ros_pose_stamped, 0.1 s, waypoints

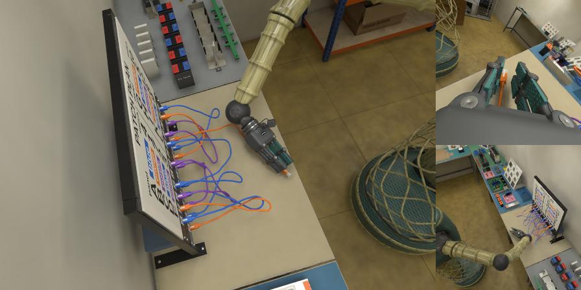R 713 -259 859, -23 92 -33, 89 33 31, 25. Base. Camera 981 39 1757, -11 -46 -88, -89 43 -12
pose: {position: {x: 0.7133, y: -0.2593, z: 0.8595}, orientation: {x: -0.388, y: -0.716, z: -0.428, w: 0.391}}
gripper: {position: 0.0246}
base: {forward: 0.0000, left: 0.0000, turn_left: 0.000}

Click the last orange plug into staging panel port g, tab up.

pose: {position: {x: 0.7129, y: -0.2594, z: 0.8560}, orientation: {x: -0.389, y: -0.715, z: -0.430, w: 0.390}}
base: {forward: 0.0003, left: 0.0000, turn_left: 0.001}
